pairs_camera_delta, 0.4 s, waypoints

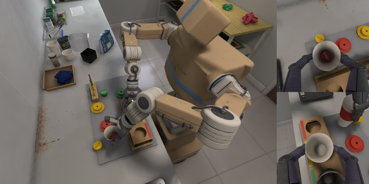R -29 115 788, 0 97 24, -100 -1 2, 64, tips 0 -50 146, 0 31 147. L -116 198 684, -50 57 65, -5 -77 63, 60, tips 0 48 146, 0 -28 147. Base. Camera 1614, 0 -64 -77

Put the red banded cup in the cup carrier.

R: position x=-1 y=-15 z=-16 grip=+26 thumb thumb_x=+0 thumb_y=-5 thumb_z=+1 index index_x=+0 index_y=+19 index_z=+0 | L: position x=+57 y=-29 z=-14 rotation rx=-0.2 ry=+5.4 rz=+6.8 grip=-15 thumb thumb_x=+0 thumb_y=-5 thumb_z=+0 index index_x=+0 index_y=+9 index_z=-2
